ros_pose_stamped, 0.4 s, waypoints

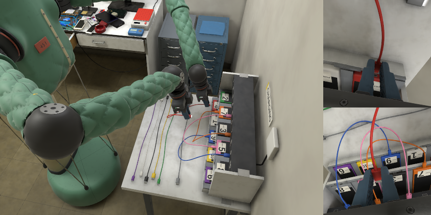R 764 -89 236, 31 1 -95, -3 100 0, 15. L 836 154 54, 31 1 -95, -3 100 0, 11. Base. Camera 842 -772 1080, -17 63 -76, 97 23 -3
right_pose: {position: {x: 0.7640, y: -0.0891, z: 0.2360}, orientation: {x: -0.013, y: 0.988, z: 0.002, w: 0.156}}
right_gripper: {position: 0.0147}
left_pose: {position: {x: 0.8361, y: 0.1535, z: 0.0536}, orientation: {x: -0.016, y: 0.987, z: 0.001, w: 0.157}}
left_gripper: {position: 0.0107}
base: {forward: 0.0000, left: 0.0000, turn_left: 0.000}

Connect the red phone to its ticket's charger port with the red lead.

right_gripper: {position: 0.0000}
left_pose: {position: {x: 0.8487, y: 0.1542, z: 0.0539}, orientation: {x: -0.016, y: 0.987, z: 0.001, w: 0.157}}
left_gripper: {position: 0.0000}
